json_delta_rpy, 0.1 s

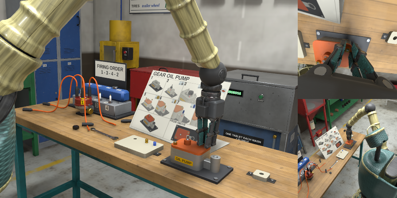R 695 -408 93, 0 1 -100, 2 -100 -1, 19. Camera -68 -945 447, 66 72 -23, 74 -67 3

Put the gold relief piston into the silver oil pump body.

{"arm": {"position": {"x": 0.1, "y": -0.2, "z": 2.4}}}
